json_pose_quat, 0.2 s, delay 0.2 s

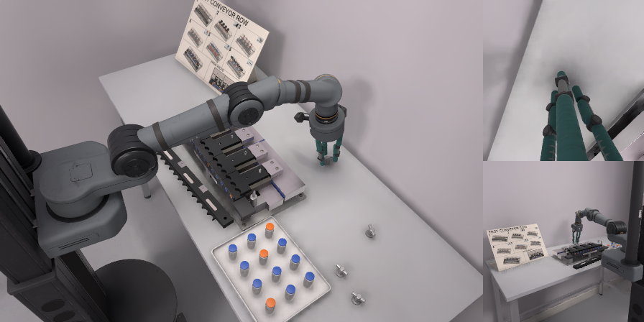R 799 -41 853, 23 -1 -97, -21 -98 -4, 34. Base. Camera 209 -660 1746, 27 60 -75, 92 -40 1
{"arm": {"position": [0.799, -0.041, 0.853], "rotation": [0.007, -0.988, 0.106, -0.114], "gripper": 0.034}, "base": [0.000, 0.000, 0.000]}

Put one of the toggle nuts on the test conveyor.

{"arm": {"position": [0.802, -0.041, 0.841], "rotation": [0.007, -0.988, 0.106, -0.116]}}
